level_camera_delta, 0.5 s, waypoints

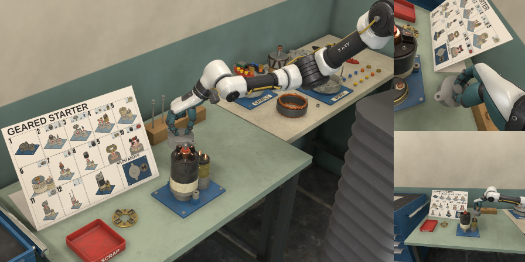R 1 977 1462, 1 100 0, -100 0 -7, 18, tips 14 31 125, 24 64 125, 6 65 125, -10 43 56, -22 42 51. Base. Camera 1107, 3 56 83, 100 -5 0

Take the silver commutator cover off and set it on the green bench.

R494561514500507500485t501515496i499492498m500493497r500500500l501499501 B500500500
